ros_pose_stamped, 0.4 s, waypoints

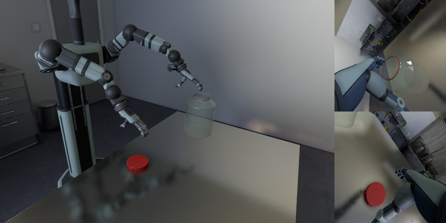R 615 -171 942, 0 0 -100, 100 7 -1, 81, tips 12 -31 89, 18 110 90, 3 111 91, -11 111 88. L 687 221 1062, -1 0 -100, -97 -23 1, 81, tips 12 31 89, 18 -110 90, 3 -111 91, -11 -111 88. Camera 1171 -786 1410, -48 78 -40, 84 54 3
right_pose: {position: {x: 0.6151, y: -0.1708, z: 0.9420}, orientation: {x: -0.683, y: -0.730, z: 0.003, w: 0.001}}
right_gripper: {position: 0.0806}
right_thumb: {thumb_x: 0.0121, thumb_y: -0.0308, thumb_z: 0.0887}
right_index: {index_x: 0.0176, index_y: 0.1099, index_z: 0.0897}
right_middle: {middle_x: 0.0032, middle_y: 0.1109, middle_z: 0.0906}
right_ring: {ring_x: -0.0107, ring_y: 0.1108, ring_z: 0.0879}
left_pose: {position: {x: 0.6868, y: 0.2213, z: 1.0615}, orientation: {x: 0.783, y: -0.622, z: -0.004, w: 0.001}}
left_gripper: {position: 0.0806}
left_thumb: {thumb_x: 0.0123, thumb_y: 0.0308, thumb_z: 0.0887}
left_index: {index_x: 0.0177, index_y: -0.1100, index_z: 0.0898}
left_middle: {middle_x: 0.0032, middle_y: -0.1107, middle_z: 0.0910}
left_ring: {ring_x: -0.0107, ring_y: -0.1107, ring_z: 0.0875}

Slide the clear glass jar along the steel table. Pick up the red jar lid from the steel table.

right_pose: {position: {x: 0.6581, y: -0.1969, z: 0.8563}, orientation: {x: -0.680, y: -0.733, z: 0.000, w: -0.002}}
right_thumb: {thumb_x: 0.0122, thumb_y: -0.0309, thumb_z: 0.0886}
right_middle: {middle_x: 0.0032, middle_y: 0.1111, middle_z: 0.0905}
right_ring: {ring_x: -0.0106, ring_y: 0.1103, ring_z: 0.0887}
left_pose: {position: {x: 0.6862, y: 0.2209, z: 1.0619}, orientation: {x: 0.783, y: -0.623, z: -0.002, w: 0.000}}
left_thumb: {thumb_x: 0.0123, thumb_y: 0.0309, thumb_z: 0.0886}
left_index: {index_x: 0.0176, index_y: -0.1100, index_z: 0.0898}
left_middle: {middle_x: 0.0033, middle_y: -0.1111, middle_z: 0.0907}
left_ring: {ring_x: -0.0106, ring_y: -0.1108, ring_z: 0.0875}
